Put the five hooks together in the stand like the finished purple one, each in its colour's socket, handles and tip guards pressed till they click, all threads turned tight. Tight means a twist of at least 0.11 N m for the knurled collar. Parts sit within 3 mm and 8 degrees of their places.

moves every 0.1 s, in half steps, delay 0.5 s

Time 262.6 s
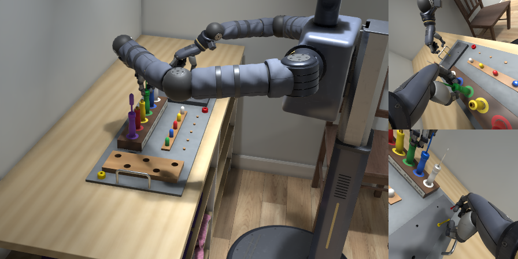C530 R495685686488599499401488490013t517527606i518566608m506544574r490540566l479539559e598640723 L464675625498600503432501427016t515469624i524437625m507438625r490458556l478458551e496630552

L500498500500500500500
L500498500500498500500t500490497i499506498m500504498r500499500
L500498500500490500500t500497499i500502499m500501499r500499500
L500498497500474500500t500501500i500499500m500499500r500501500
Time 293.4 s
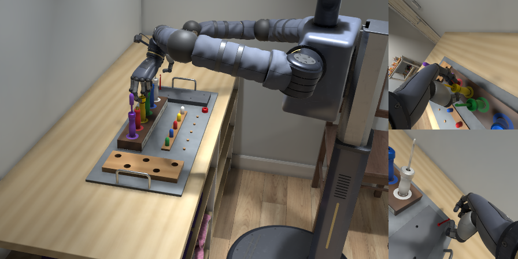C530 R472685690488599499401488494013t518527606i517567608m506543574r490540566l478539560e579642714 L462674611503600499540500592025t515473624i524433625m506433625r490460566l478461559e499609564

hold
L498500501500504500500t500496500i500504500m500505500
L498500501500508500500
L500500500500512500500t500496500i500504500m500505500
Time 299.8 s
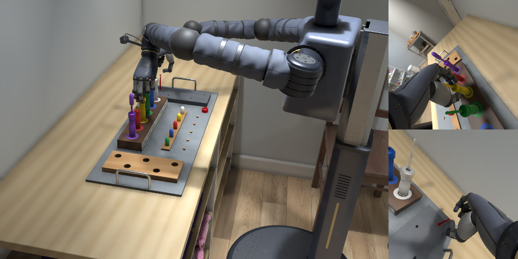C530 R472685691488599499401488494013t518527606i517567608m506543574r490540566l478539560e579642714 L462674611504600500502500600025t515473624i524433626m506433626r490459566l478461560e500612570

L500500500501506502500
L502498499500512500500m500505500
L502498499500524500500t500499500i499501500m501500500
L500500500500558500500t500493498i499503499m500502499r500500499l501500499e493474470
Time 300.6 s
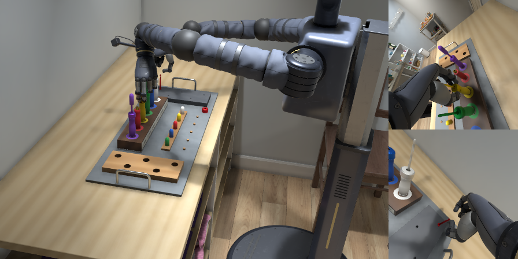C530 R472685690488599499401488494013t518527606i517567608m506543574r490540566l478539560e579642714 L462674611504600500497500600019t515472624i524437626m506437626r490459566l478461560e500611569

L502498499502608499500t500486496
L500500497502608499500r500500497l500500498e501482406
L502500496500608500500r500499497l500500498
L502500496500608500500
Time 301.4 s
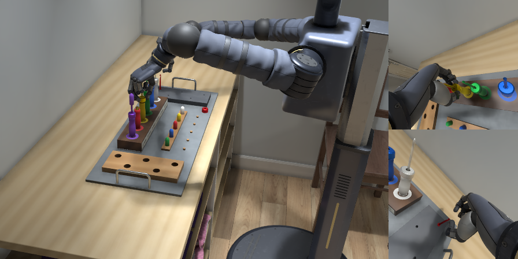C530 R472685691488599499401488494013t518527606i517567608m506543574r490540566l478539560e579642715 L462675611501600496600500509016t516469624i524437625m505439625r490460560l479461554e498599536

L499500498502566499500
L497500500502562499500
L497500500500562500500t499487496r499499499l500499499e494556482
L497500500500566500500e491584487
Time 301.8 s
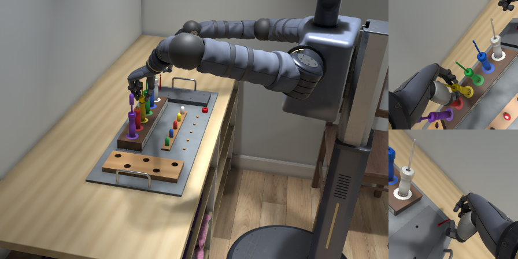C530 R472685690488599499401488494013t518527606i517567608m506543574r490540566l478539560e579642715 L463675611498600497579500439016t516469624i524437625m505439625r490459557l479460552e501599522

L497500500500572500500e490588503
Re500500500 L499500498500578500500e489584523
L499500498500586500500
L497500500500596500500
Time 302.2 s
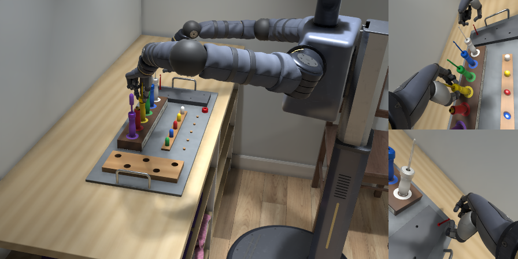C530 R472685690488599499401488494013t518527606i517567608m506543574r490540566l478539560e579642714 L462675611497600498534500406016t516469624i524437625m505439625r490458556l478459551e500606517

L498500501501604502500
L500500500501608502500
L501500502500582500500
L501500502498538501500t498487496
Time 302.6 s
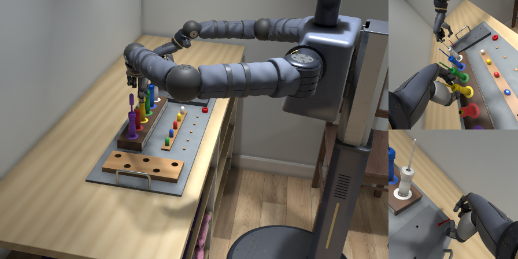C530 R472685690488599499401488494013t518527606i517567608m506543574r490540566l478539560e579642714 L462675610497600500485499401016t516469624i524437625m505439625r489457556l478458551e498623522

hold
hold
hold
hold
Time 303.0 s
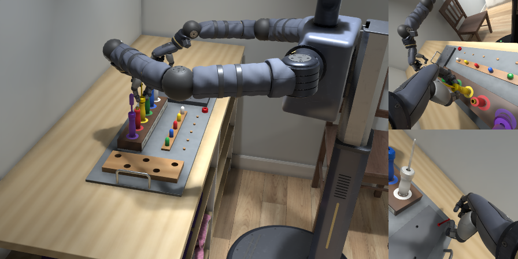C530 R472685690488599499401488494013t518527606i517567608m506543574r490540566l478539560e579642714 L462675611498600504421501438016t516469624i524437625m505439625r489457556l478458551e495627542

L500498500500492500500t500491498i499506499m500504499
L500498500500476500500t500497500i500502500m500501500e499492471
L500498500498442501500t500501500i500499500m500499500
L500498497498410501500t500502500i500498500m500498500
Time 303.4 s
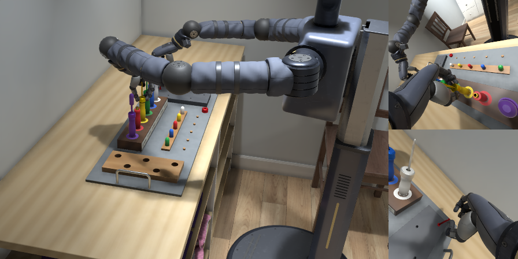C530 R472685690488599499401488494013t518527606i517567608m506543574r490540566l478539560e579642714 L462675610498600504416500445016t514469624i524437625m505438625r489457556l478458551e495626544

L502500496500396500500i500497499m500498499
L502498499503394500500e520470407
L501498502503406500500i500499500
L503498500502420499500
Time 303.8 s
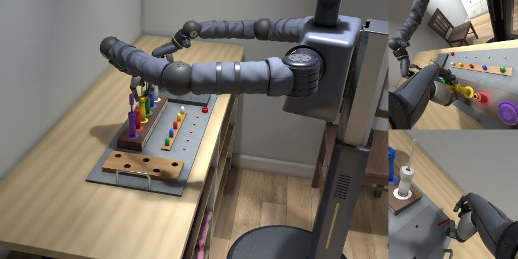C530 R472685691488599499401488494013t518527606i517567608m506543574r490540566l478539560e579642714 L462675611497600502425500434018t514470624i524437626m505437625r489457556l478458551e495625537

L501500502500426500500
L501500502500428500500e506460488
L501500502500428500500
L501500502500428500500e497466517
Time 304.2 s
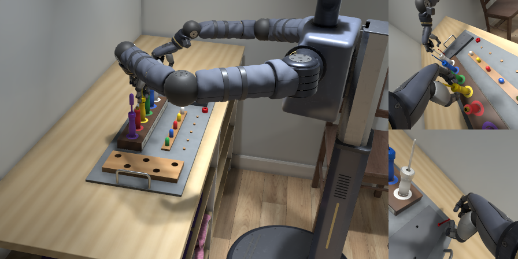C530 R472685690488599499401488494013t518527606i517567608m506543574r490540566l478539560e579642715 L462675610496600500491499400022t514472624i524434625m505435625r489457556l478458551e499621518

L501500502500422500500
L500498503500416500500
L498500501500410500500e486490557
L498500501500400500500
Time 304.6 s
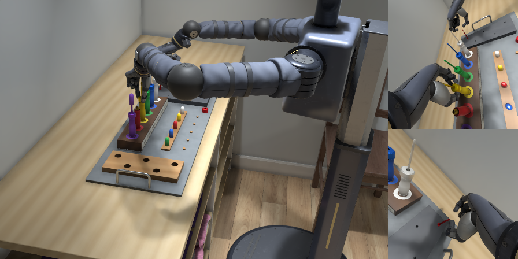C530 R472685691488599499401488494013t518527606i517567608m506543574r490540566l478539560e579642715 L463675610497600498545499411022t514472624i524434625m505434625r489457556l478458551e500613515

L500498503498392501500
L500500503498388501500e489498601
L498500501500388500500t501501500i500499500m500499501r500501502l500501502
L498500501499390498500r500501504l500501504
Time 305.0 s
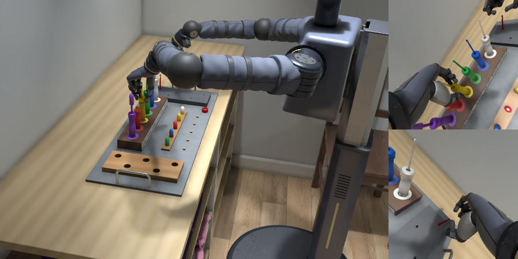C530 R472685690488599499401488494013t518527606i517567608m506543574r490540566l478539560e579642714 L463675611499600497592499460022t514472624i524434625m505434625r489457556l478458551e498609524

L500502500498390497500r500501504e508500600
L500502500499390498500m501499500r500500504l501500503e518474600
L500498500498390501500t500501500r500500503e521486591
L501496502500390500500l500500502
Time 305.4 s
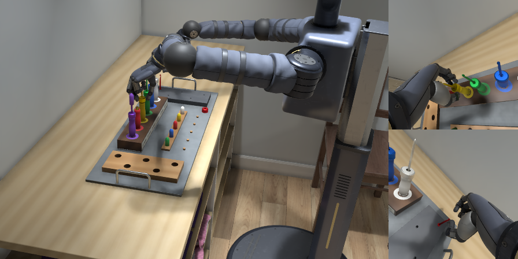C530 R472685691488599499401488494013t518527606i517567608m506543574r490540566l478539560e579642715 L462674611501600498592500540023t514472624i524434625m505435625r490458556l478459551e496610544

L500500500500408500500r500500502
L499502498500452500500r500500502l500500502
Lr500500502
L502498499500500500500
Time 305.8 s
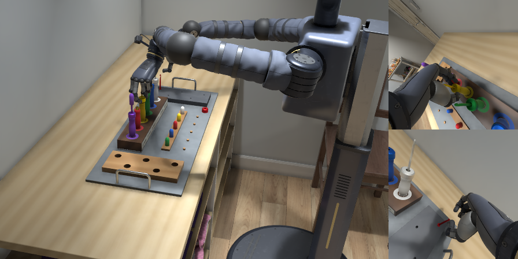C530 R472685690488599499401488494013t518527606i517567608m506543574r490540566l478539560e579642714 L462675611503600499541500591024t514473624i524433625m506433625r490458561l478459555e499608564

L502500499r500501501
Lt501496500i500505500m500505500r500501502l501502502
L499502498500504500500
L499500498500508500500i500505500m500505500
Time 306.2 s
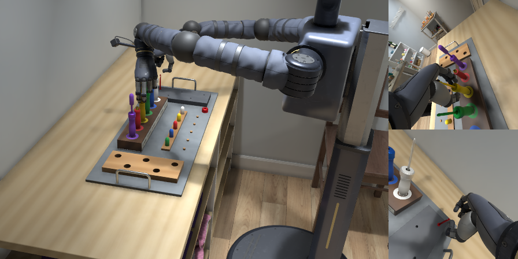C530 R472685691488599499401488494013t518527606i517567608m506543574r490540566l478539560e579642714 L462675611503600500489500599025t514473624i524433625m506433625r490458563l478459557e500613571

L500498500500514500500t501500500i499501500m500501500
L500500500500534500500t501494499i499504499m500503499r500500499l501500499e497480485
L500500500500570500500t501487496i499507497m500505497r500500497l501500497
L502500499500596500500t500485495i499508497m500506497
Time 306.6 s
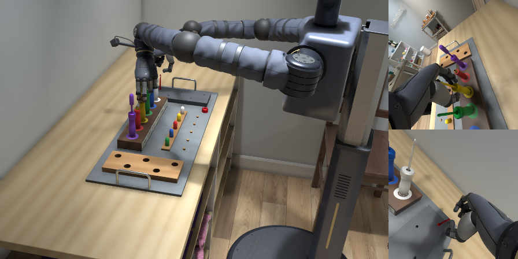C530 R472685691488599499401488494013t518527606i517567608m506543574r490540566l478539560e579642714 L462675611503600500490500599021t515472624i524435626m506435625r490459565l478461559e500613571

L502500499502606499500t500488497r500500497l501500497e490460431
L502498499502608499500t500487496r500500497l501499497
L502498499500608500500e496468419
L502500499500608500500t500486496i499509498m499506498r500500497l500500498
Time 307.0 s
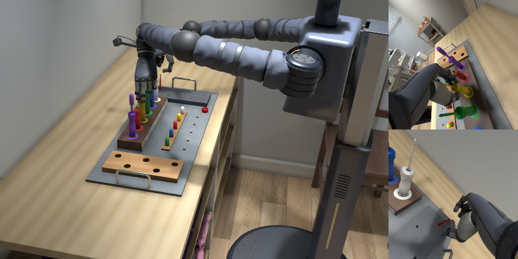C530 R472685691488599499401488494013t518527606i517567608m506543574r490540566l478539560e579642714 L462675611503600499511500599018t516470624i524437626m506437625r490460566l479461559e499609566

L502500499500608500500l500500498e503484404
L502500499502608499500r500499497l500500498
L502500499502608499500e510504404
L502500499502604499500
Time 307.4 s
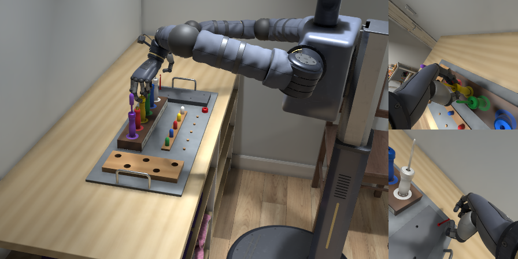C530 R472685691488599499401488494013t518527606i517567608m506543574r490540566l478539560e579642714 L462675611502600497580500561017t515469624i524437625m507438625r490460562l479461555e497602550

L500500497500590500500i498509497r500499498l500499499e513502439
L500500497502578499500
L500500500502572499500e506508471
L497500500502566499500
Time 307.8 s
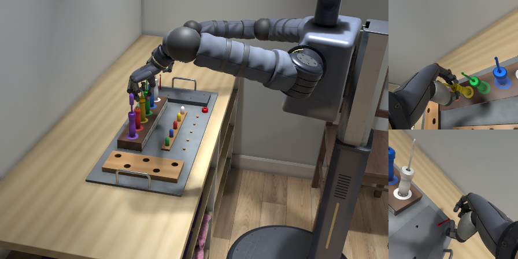C530 R472685690488599499401488494013t518527606i517567608m506543574r490540566l478539560e579642715 L462675611499600496596500472016t515469624i525437626m506438625r490459558l479460553e499600530

L497500500500562500500t501489497i499508498m500505498r499499499l500499499e497538485
L497500500500562500500t500491498i499506498m500503499e494564485
L497500500500568500500e493580493
L499500498500576500500e488590511
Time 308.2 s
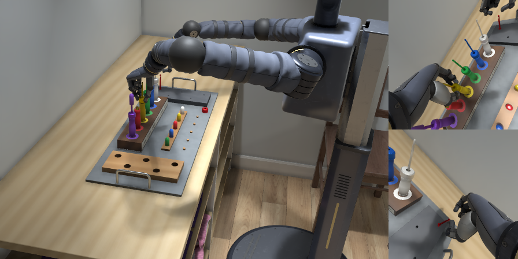C530 R472685691488599499401488494013t518527606i517567608m506543574r490540566l478539560e579642714 L463675610497600497566500425016t515469624i524437626m506438625r490458557l478459552e501601519

L499500498500582500500t500488497i499507498m500504499r500499500e489582533
Re502502499 L499502498500590500500t500490497i499506498
L500502500500600500500t500489497i499508498
L498500501500606500500t500488496m500505497
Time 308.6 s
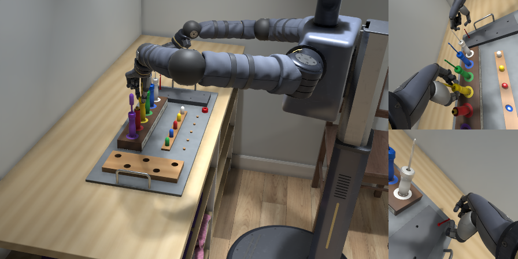C530 R472685690488599499401488494013t518527606i517567608m506543574r490540566l478539560e579642715 L462675611497600499524499403017t515470624i524437625m506438625r490458556l478458551e500614517

L498500501500602500500t500486495i498509497m500506497e491498615
L500500500500564500500t500486496
hold
L500498497500504503500t500489497i499508498m500504499
